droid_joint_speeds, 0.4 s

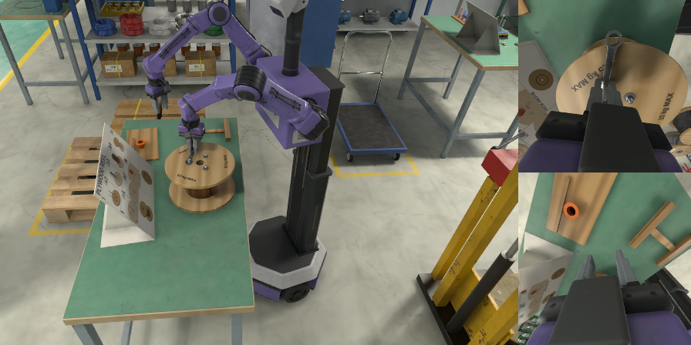R joints 148 12 1 96 3 -62 78, 530 -300 1077, 0 0 -100, -85 -53 0, 40. L joints 132 -3 44 95 -22 -61 -44, 451 -26 1026, 0 -1 -100, -85 52 0, 13. Torso joints 827. Base. Camera 676 1214 1981, -29 -70 -66, -93 36 3

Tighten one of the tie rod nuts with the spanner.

[-0.01, 0.01, 0.00, -0.01, 0.00, 0.00, -0.01, 0.57, -0.01, -0.10, 0.00, -0.11, 0.09, -0.02, 0.14, 1.00, 0.000, 0.000, 0.000, 0.000]
